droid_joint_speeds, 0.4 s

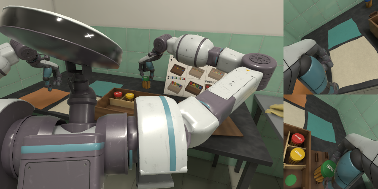R joints -26 120 78 107 93 -59 9, 784 -249 966, 7 -8 -99, 79 61 1, 30, tips 21 23 153, 22 91 155, 9 56 79. L joints 121 69 -60 124 75 -83 42, 680 277 958, 0 0 -100, -98 20 0, 48, tips 21 -24 153, 30 -92 154, 6 -92 154. Torso joints 226. Base. Camera -237 -115 1334, 90 -9 -43, -9 -100 3

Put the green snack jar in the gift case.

[0.01, -0.10, -0.02, 0.27, 0.06, 0.07, -0.11, 0.87, 0.000, 0.000, 0.000, 0.000, 0.000, 0.000, 0.000, 0.000, 0.000, 0.00, 0.00, 0.00, 0.00, 0.00, 0.00, 0.00, 0.60, 0.000, 0.000, 0.000, 0.000, 0.000, 0.000, 0.000, 0.000, 0.000, 0.000, 0.000, 0.000, 0.000]
